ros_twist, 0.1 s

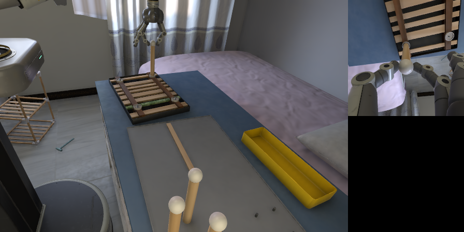R 616 499 1024, 0 0 -100, -100 5 0, 27, tips 0 -26 176, 30 97 176, 0 24 178, -30 95 176. Base. Camera 406 -676 1366, 25 78 -57, 96 -25 7

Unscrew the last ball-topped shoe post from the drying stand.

twist: {linear: {x: 0.000, y: 0.000, z: 0.000}, angular: {x: 0.00, y: 0.00, z: 0.00}}
gripper: {position: 0.026}
thumb: {thumb_x: 0.000, thumb_y: -0.040, thumb_z: 0.010}
index: {index_x: 0.000, index_y: 0.016, index_z: 0.001}
middle: {middle_x: 0.000, middle_y: 0.061, middle_z: 0.010}
ring: {ring_x: 0.000, ring_y: 0.000, ring_z: 0.000}
cmd_vel: {linear: {x: 0.000, y: 0.000}, angular: {z: 0.00}}
